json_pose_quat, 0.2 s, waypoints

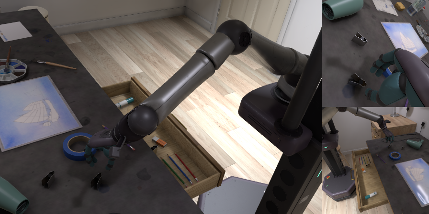R 156 700 847, 0 0 -100, 81 59 0, 33, tips 15 23 124, 24 71 125, 7 71 126, -10 40 66, -21 40 59. Camera -483 997 1628, 62 -48 -62, -54 -84 11
{"arm": {"position": [0.156, 0.700, 0.847], "rotation": [0.002, 0.455, 0.890, 0.001], "gripper": 0.033, "thumb": [0.015, 0.023, 0.124], "index": [0.024, 0.071, 0.125], "middle": [0.007, 0.071, 0.126], "ring": [-0.010, 0.040, 0.066], "little": [-0.021, 0.040, 0.059]}}

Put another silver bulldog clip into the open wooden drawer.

{"arm": {"position": [0.154, 0.704, 0.836], "index": [0.024, 0.070, 0.125], "little": [-0.021, 0.039, 0.059]}}
